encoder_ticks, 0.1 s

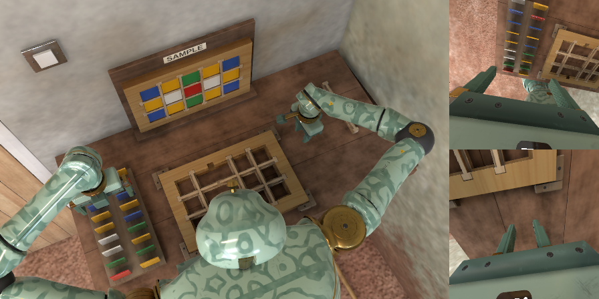R joints 104 71 -106 109 -120 94 -84, 446 -373 72, -1 1 -100, 100 7 -1, 36. L joints 137 56 -97 120 164 -125 110, 379 237 313, 0 0 -100, 0 -100 0, 110. Torso joints 280. Base. Camera -75 90 1384, 39 -15 -91, -39 -92 -2
3236,2855,838,3293,682,3115,1095,36,3604,2685,950,3419,3912,630,3297,110,280,0,0,2048

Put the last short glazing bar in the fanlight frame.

3252,2872,825,3216,703,3107,1228,36,3606,2684,950,3419,3914,629,3298,110,280,0,0,2048
